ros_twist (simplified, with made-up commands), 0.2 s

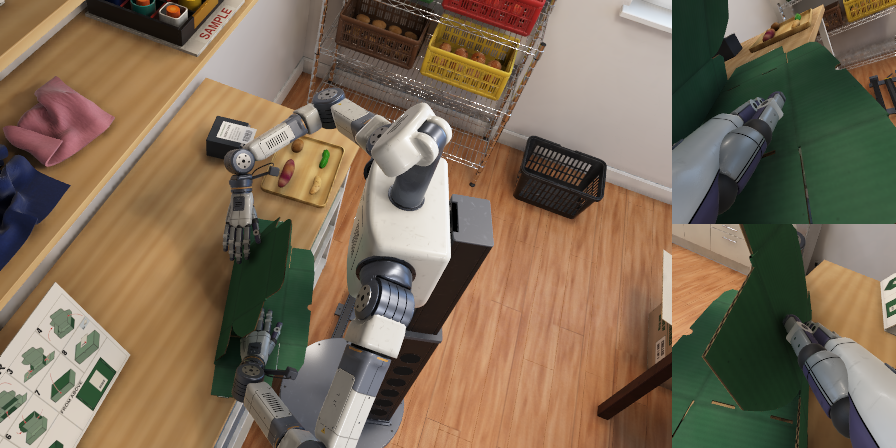R 375 -145 938, -38 15 -91, 12 99 11, 29, tips 56 105 73, 27 144 96, 5 153 102, -18 145 97, -40 123 85. L 289 129 816, -19 -32 -93, -19 94 -29, 29, tips 56 -104 74, 27 -144 97, 4 -153 103, -18 -145 97, -40 -123 85. Base. Camera 275 860 2366, -7 -61 -79, -98 -9 15

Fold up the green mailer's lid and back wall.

right_twist: {linear: {x: -0.079, y: -0.015, z: -0.134}, angular: {x: -0.35, y: -0.24, z: 0.12}}
right_gripper: {position: 0.030}
right_thumb: {thumb_x: 0.000, thumb_y: 0.000, thumb_z: 0.000}
right_index: {index_x: 0.000, index_y: 0.000, index_z: 0.000}
right_middle: {middle_x: 0.000, middle_y: 0.000, middle_z: 0.000}
right_ring: {ring_x: 0.000, ring_y: 0.000, ring_z: 0.000}
right_little: {little_x: 0.000, little_y: 0.000, little_z: 0.000}
left_twist: {linear: {x: 0.000, y: 0.000, z: 0.000}, angular: {x: 0.00, y: 0.00, z: 0.00}}
left_gripper: {position: 0.027}
left_thumb: {thumb_x: 0.000, thumb_y: 0.000, thumb_z: 0.000}
left_index: {index_x: 0.000, index_y: 0.000, index_z: 0.000}
left_middle: {middle_x: 0.003, middle_y: -0.009, middle_z: -0.008}
left_ring: {ring_x: 0.000, ring_y: 0.000, ring_z: 0.000}
left_little: {little_x: 0.000, little_y: 0.000, little_z: 0.000}
cmd_vel: {linear: {x: 0.000, y: 0.000}, angular: {z: 0.00}}
